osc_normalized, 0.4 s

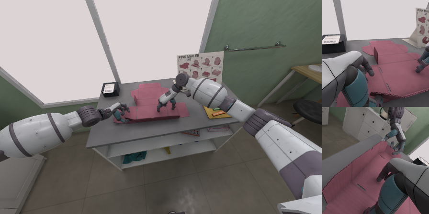R 710 -117 21, 0 0 -100, -13 99 0, 60, tips 25 2 153, 20 111 154, 8 54 92. L 672 151 40, -2 -58 -82, -100 2 1, 39, tips 22 -17 144, 22 -98 146, 8 -54 93. Base. Head -8 49. Camera 199 -10 636, 66 -9 -75, -14 -99 0

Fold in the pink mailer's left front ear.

[0.000, 0.000, 0.000, 0.000, 0.000, 0.000, 0.25, 0.000, 0.000, 0.000, 0.000, 0.000, 0.000, 0.000, 0.000, 0.000, 0.199, -0.266, 0.030, -0.004, -0.001, 0.013, 0.36, 0.000, 0.000, 0.000, 0.000, 0.000, 0.000, 0.000, 0.000, 0.000, 0.000, 0.000, 0.000, 0.000, 0.000]
